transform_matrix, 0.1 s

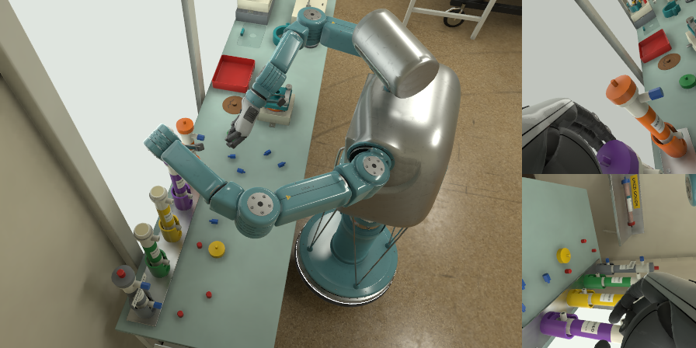R 494 161 259, 60 14 -79, -21 98 1, 14, tips 18 27 107, 17 67 107, 6 44 74. L 610 301 280, 0 0 -100, -65 76 0, 46, tips 16 -14 124, 21 -76 125, 3 -76 125. Base. Camera 136 873 1254, 18 -52 -83, -93 -37 3
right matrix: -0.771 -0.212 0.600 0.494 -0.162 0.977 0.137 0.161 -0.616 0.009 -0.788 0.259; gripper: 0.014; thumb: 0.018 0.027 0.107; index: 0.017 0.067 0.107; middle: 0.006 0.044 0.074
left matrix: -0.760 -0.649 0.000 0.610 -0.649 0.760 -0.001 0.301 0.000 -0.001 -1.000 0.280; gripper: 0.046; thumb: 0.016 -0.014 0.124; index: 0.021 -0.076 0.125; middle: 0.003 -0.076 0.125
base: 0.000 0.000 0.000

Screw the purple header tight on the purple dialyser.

right matrix: -0.771 -0.212 0.601 0.494 -0.162 0.977 0.138 0.161 -0.616 0.009 -0.788 0.259
left matrix: -0.751 -0.660 0.000 0.609 -0.660 0.751 -0.001 0.301 0.001 -0.001 -1.000 0.281; gripper: 0.048; index: 0.021 -0.077 0.126; middle: 0.004 -0.076 0.125
